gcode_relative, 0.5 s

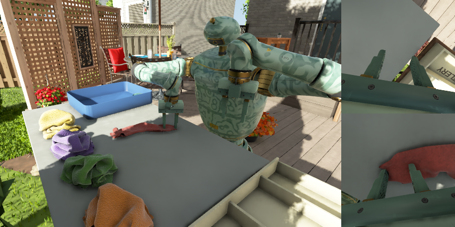R 455 -30 816, 2 -3 -100, 84 -55 3, 42. L 444 288 972, 0 0 -100, -35 94 0, 50. Base. Camera 975 620 1232, -58 -72 -39, -78 62 1

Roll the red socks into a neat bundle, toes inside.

T1 G91 G1 X2.2 Y-0.9 Z-3.4 A-0.1 B-0.2 C0.0 S36.9
